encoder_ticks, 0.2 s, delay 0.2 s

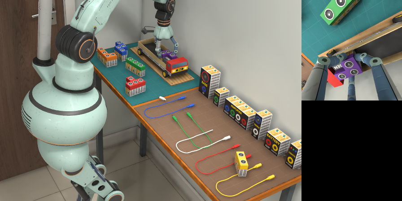R joints -20 35 98 -5 40 -8, 476 172 92, 0 -2 -100, 85 53 -1, 46, tips 0 -22 147, 14 8 147, -47 27 146. Torso joints 287. Base. Camera -560 -1417 1104, 44 70 -56, 86 -50 4
1823,2451,3165,1986,2508,1953,46,0,-22,147,14,8,147,-47,27,146,287,0,0,2048

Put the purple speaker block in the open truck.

1823,2451,3165,1986,2506,1954,71,0,-34,145,22,13,146,-62,36,145,287,0,0,2048
